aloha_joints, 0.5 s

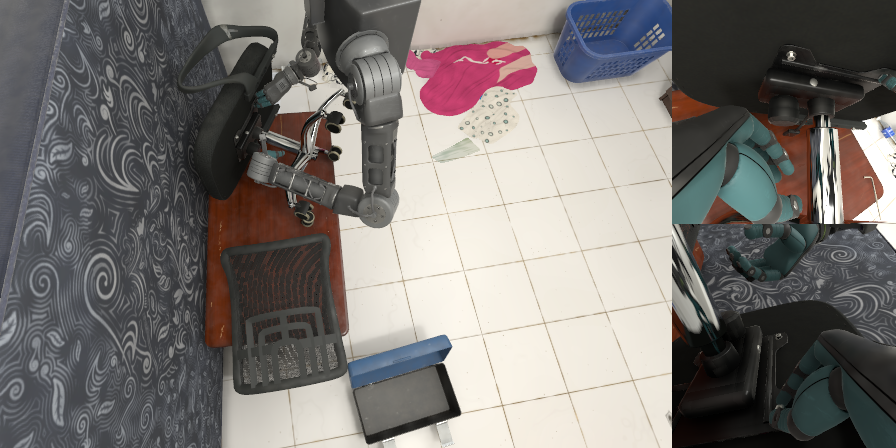R joints -25 42 -53 127 -77 -49 41, 296 -113 689, 74 -29 -60, 57 75 34, 0, tips 16 39 124, 16 59 125, 7 45 66, -10 42 59. L joints 2 41 -35 115 64 -73 33, 287 93 667, -69 -38 -62, -73 42 55, 22, tips 15 -29 124, 21 -66 126, 4 -66 125, -12 -66 122. Torso joints 243. Base. Camera 322 795 1839, -12 -32 -94, -95 32 1
[0.038, 0.714, -0.617, 2.007, 1.119, -1.279, 0.572, 0.23, 0.015, -0.029, 0.124, 0.021, -0.066, 0.126, 0.004, -0.066, 0.125, -0.012, -0.066, 0.122, -0.445, 0.734, -0.931, 2.223, -1.343, -0.859, 0.717, 0.00, 0.016, 0.039, 0.124, 0.016, 0.059, 0.125, 0.007, 0.045, 0.066, -0.010, 0.042, 0.059, 0.243, 0.000, 0.000, 0.000]

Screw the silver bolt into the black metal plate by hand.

[0.038, 0.714, -0.617, 2.008, 1.119, -1.279, 0.573, 0.23, 0.015, -0.028, 0.124, 0.021, -0.066, 0.126, 0.004, -0.066, 0.124, -0.012, -0.066, 0.122, -0.318, 0.760, -1.074, 1.905, -2.054, -1.100, 1.722, 0.00, 0.017, 0.048, 0.121, 0.018, 0.048, 0.122, 0.007, 0.045, 0.063, -0.010, 0.043, 0.057, 0.243, 0.000, 0.000, 0.000]
